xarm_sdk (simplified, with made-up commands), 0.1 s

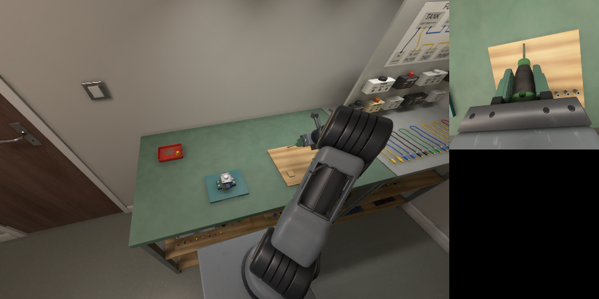R 482 -373 140, 57 -1 -82, -2 -100 0, 32. Base. Head -15 47. Camera 16 146 715, 66 -18 -73, -26 -97 0
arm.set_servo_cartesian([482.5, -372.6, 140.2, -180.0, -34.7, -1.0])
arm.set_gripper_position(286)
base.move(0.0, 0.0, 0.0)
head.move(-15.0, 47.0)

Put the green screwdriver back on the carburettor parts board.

arm.set_servo_cartesian([466.3, -371.8, 124.6, -179.9, -29.4, -1.6])
arm.set_gripper_position(216)
